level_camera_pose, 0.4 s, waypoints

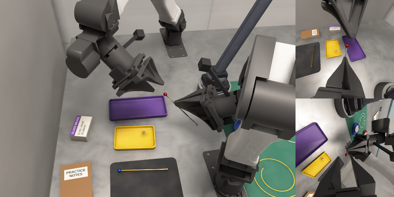R 22 497 524, 68 67 -30, 69 -72 -4, 32. L 81 532 493, -81 56 17, 29 14 95, 2. Camera 635, 0 72 69, 100 0 0
R505624381568567470569428496032 L520633373419556517529514595002

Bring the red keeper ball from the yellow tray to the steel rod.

R506625381568567470569428496029 L520633373419556517529514595000
